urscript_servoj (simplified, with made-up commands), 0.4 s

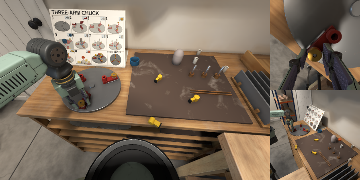R joints -103 109 78 126 68 88 -61, 524 215 909, -1 0 -100, 59 -81 0, 36. Torso joints 613. Camera 232 -4 1337, 63 -4 -78, -6 -100 0
servoj([-1.7936, 1.8943, 1.3639, 2.2016, 1.1848, 1.5445, -1.0611])
rq_move(179)
set_torso([0.613])

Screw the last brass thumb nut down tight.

servoj([-1.7953, 1.8913, 1.3609, 2.2058, 1.1866, 1.5469, -1.9166])
